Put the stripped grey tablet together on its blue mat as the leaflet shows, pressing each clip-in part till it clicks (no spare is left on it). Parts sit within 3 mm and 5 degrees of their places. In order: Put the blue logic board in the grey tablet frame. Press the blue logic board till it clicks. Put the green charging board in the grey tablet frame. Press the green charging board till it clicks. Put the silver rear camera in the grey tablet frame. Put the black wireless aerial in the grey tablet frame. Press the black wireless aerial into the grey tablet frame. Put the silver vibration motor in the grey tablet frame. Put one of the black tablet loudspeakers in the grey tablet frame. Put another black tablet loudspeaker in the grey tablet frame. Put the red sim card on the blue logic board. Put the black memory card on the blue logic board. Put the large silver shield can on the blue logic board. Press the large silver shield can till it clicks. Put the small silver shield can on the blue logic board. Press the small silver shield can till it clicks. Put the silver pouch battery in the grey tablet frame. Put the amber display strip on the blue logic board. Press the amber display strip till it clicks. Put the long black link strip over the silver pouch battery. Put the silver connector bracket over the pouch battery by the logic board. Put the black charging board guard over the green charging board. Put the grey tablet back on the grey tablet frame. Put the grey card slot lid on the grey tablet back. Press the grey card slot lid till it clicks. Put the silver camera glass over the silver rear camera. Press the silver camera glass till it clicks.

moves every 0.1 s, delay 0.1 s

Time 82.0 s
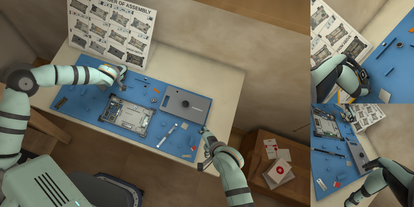C569 R556717288500600500486500599081t513490603i518589604m503590605e565666192 L472741369499600501455500411012t514478590i514444592m505463553e400661323

L516498476500526499500e494504502
L516499475499527499500
L515499475499527500500
L515499475500527500500
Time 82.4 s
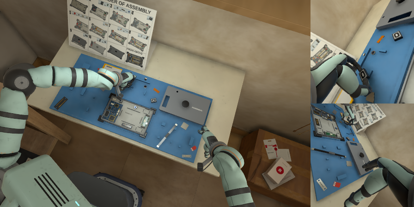C569 R556717288500600500486500599081t513490603i518589604m503590605e565666192 L479741359499600500424500435012t514478590i514444592m505463553e398664324

L516499475500526499500
L516499475499526499500
L516499475499527500500
L516499475499527500500
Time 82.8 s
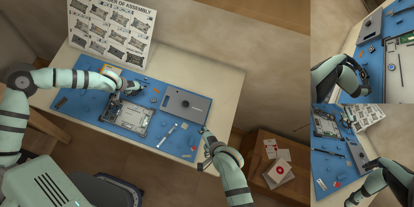C569 R556717288500600500486500599081t513490603i518589604m503590605e565666192 L486741350499600501406500465012t514478590i514444592m505463553e397669325

L516499476499526499500
L516499476499526499500
L516499476500526500500
L514499477500524500500
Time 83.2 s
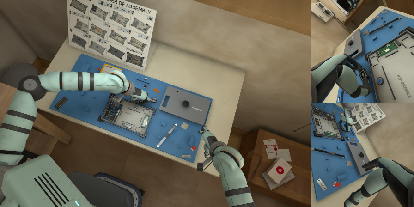C569 R556717288500600500486501599081t513490603i518589604m503590605e565666192 L494741338499600500401499510012t514478590i514444592m505463553e403682326

L512501480500521499500
L507505487500514499500e515512498
L503509494500506500500
L500506498
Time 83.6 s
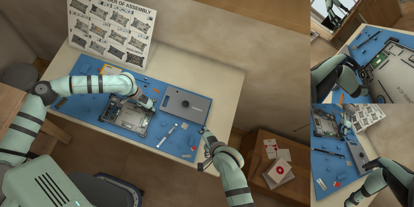C569 R556717288500600500486500599081t513490603i518589604m503590605e565667192 L499743331500600500407500536012t514478590i514444592m505463553e408687325

hold
hold
hold
L498501499
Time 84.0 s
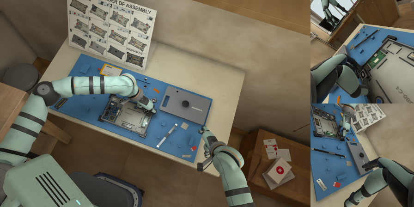C569 R555717288500600500486500599081t513490603i518589604m503590605e565667192 L499744331500600500407500536012t514478590i514444592m505463553e408688325

L498503499
hold
Lt500495498i501507497
Lt500498499i500502499
